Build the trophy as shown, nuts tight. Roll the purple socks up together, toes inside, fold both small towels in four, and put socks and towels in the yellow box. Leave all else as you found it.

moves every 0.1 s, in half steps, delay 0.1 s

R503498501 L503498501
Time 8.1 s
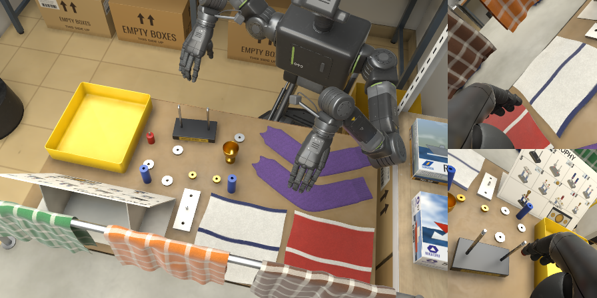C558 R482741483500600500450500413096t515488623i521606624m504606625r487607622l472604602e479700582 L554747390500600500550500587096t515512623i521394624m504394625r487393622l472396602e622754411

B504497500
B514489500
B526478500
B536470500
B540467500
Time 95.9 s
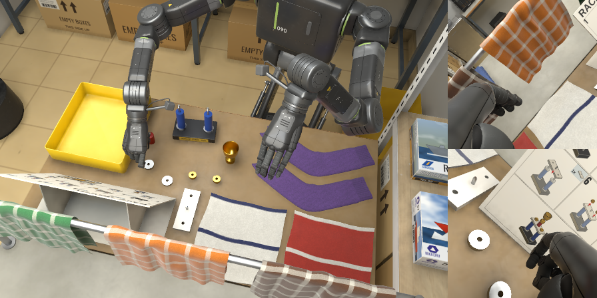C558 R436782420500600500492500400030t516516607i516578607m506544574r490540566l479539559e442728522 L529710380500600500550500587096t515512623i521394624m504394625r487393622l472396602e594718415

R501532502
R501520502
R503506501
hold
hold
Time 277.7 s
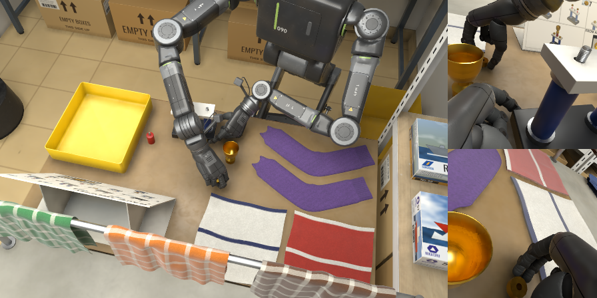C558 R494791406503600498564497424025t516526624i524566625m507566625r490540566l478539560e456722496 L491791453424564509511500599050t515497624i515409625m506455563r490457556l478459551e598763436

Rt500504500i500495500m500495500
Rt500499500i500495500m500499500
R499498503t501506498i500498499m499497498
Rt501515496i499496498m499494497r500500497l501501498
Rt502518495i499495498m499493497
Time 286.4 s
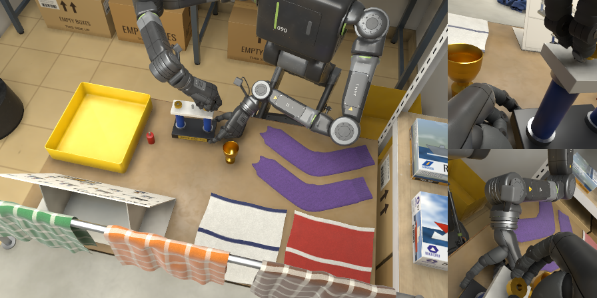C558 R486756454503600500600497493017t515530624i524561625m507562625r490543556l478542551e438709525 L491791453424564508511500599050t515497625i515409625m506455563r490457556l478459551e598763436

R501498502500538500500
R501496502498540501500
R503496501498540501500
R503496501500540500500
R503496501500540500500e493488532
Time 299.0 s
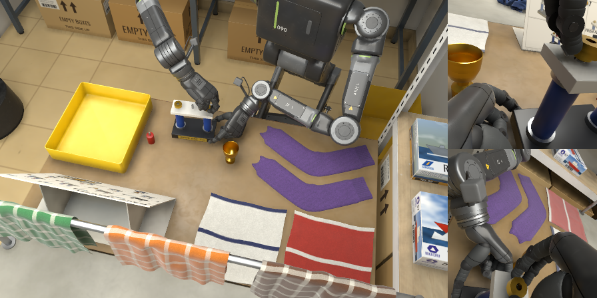C558 R486757454503600498584497447017t514530624i524562625m506562625r490543556l478542550e436698536 L491791453424564509511500599050t515498625i515409625m506455563r490457556l478459551e598763436

R503498501500540500500t504520493i497489496m499493497
R503498501498538501500t504523492i497488496m499492497e501478521
R503498501500538500500t504521493i498489496
R504496500500540500500t504522492i498488496
R504496500500540500500t504525491i498487495m500491496
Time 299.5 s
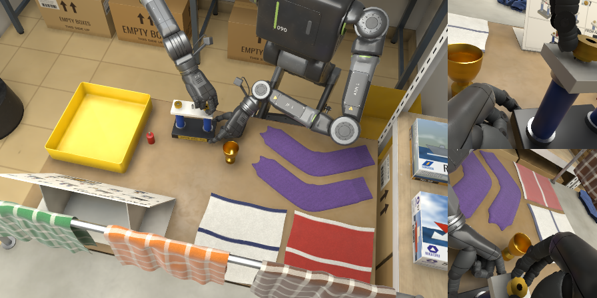C558 R486757454502600498562497422016t515530624i524562625m506561624r490543556l478542550e436694541 L491791453424564509511500599050t515498625i515409625m506455563r490457556l478459551e598763436

R503498501500540500500
R504498500500540500500
R504498500501540502500
R504498500501540502500e504488491
R503498501501540502500
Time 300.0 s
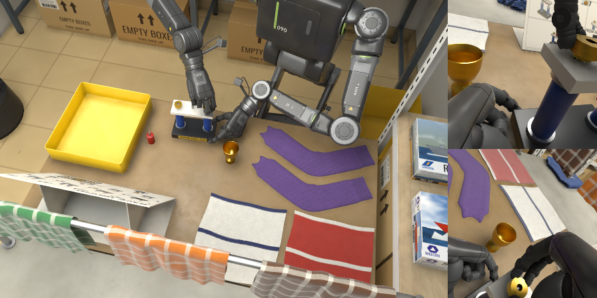C558 R486757454501600497532497405016t514530624i525561625m506561624r490543556l478542550e436690542 L491791453424564509511500599050t515498625i515409625m506455563r490457556l478459551e598763436

R503496501498540501500
R504496500498538501500
R504498500500540500500t506525491
R503498498501540502500
R503496498501540502500e505492469
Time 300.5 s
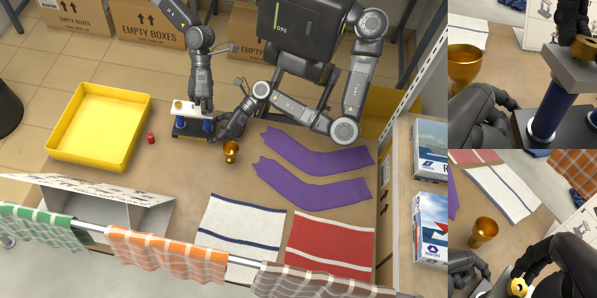C558 R486757454500600497499497400016t513530624i525561625m506561624r490543556l478542550e437690539 L491791453424564508511500599050t515498624i515409625m506455563r490457556l478459551e598763436

R503496498500540500500
R503496498498540501500
R504496500499540503500t507526491i497487496
R504496500501540502500e514486457
R503496498500540500500
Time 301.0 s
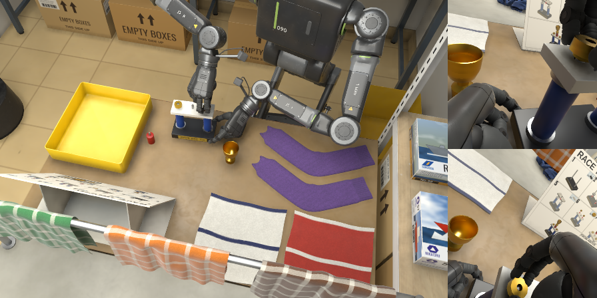C558 R486757454499600497465496406016t514530624i525561625m506561624r490543556l478542550e438689531 L491791453424564509511500599050t515498625i515409625m506455563r490457556l478459551e598763436

R503498498501540502500
R504498500501540502500
R504498500501540502500
R503498498500540500500
R503496498501540502500e523490453
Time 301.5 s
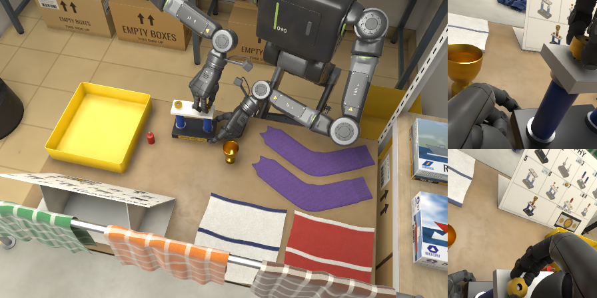C558 R486757454498600497436496423016t515531624i525561626m506561624r490543556l478542550e442687520 L491791453424564509511500599050t515498624i515409625m506455563r490457556l478459551e598763435

R503496498501540502500i496486494
R503498498501540502500
R503498498500540500500
R504498500503540501500
R504498500503540501500
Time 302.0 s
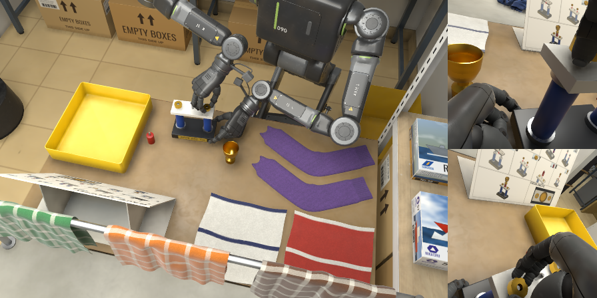C558 R486757454497600498414496449016t515531624i523562625m505562624r490543556l478542550e447686510 L491791453424564509511500599050t515498625i515409625m506455563r490457556l478459551e598763436

R503496498501540502500e523496465
R504496500500540500500e529488466
R504498500500540500500e533474469
R504496500500540500500e534472471
R503496498503534501500e530476475
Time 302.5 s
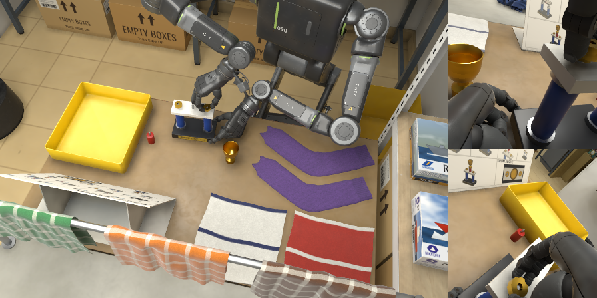C558 R486757454497600499402497481016t515531624i523562625m505562625r490543556l478542550e453684502 L491791453424564509511500599050t515498624i515409625m506455563r490457556l478459551e598763436

R503496498503526501500e522482482
hold
R503498501500506500500
hold
hold
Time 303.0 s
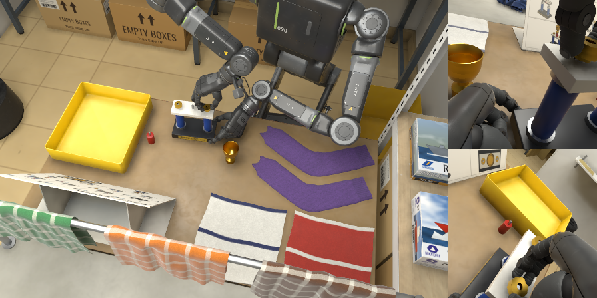C558 R486757454496600500400496499016t515531624i523563625m505562625r490543556l478542550e457680499 L491791453424564509511500599050t515497625i515409625m506455563r490457556l478459551e598763436

hold
Rt503514495i499491497m501495498
Rt500501500i500499500m500499500
Rt500499500i500501500m500501500
Rt500499500i499502500m500501500
Rt501499500i499502500m500502500
Rt501498500i500502500m500502500
Rt500495500i501504500m500505500r500499502l500499501
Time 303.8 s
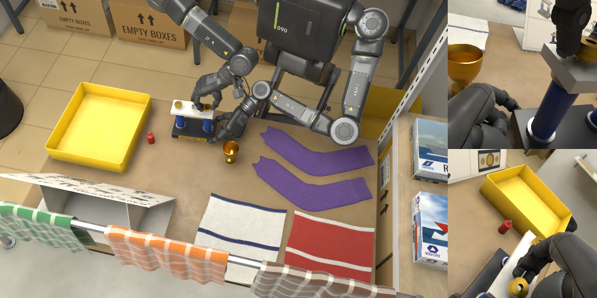C558 R486757454496600500400496499022t515529624i522565626m505566625r490543556l478542550e457680499 L491791453424564509511500599050t515498624i515409625m506455563r490457556l478459551e598763436

Rm501505500r500498506l501498505
Rt500497500r500499504l500498504
Rm501500500r500498504l501498505
R501496502500494500500r500499505l500500503
R501496502500480500500l500500503
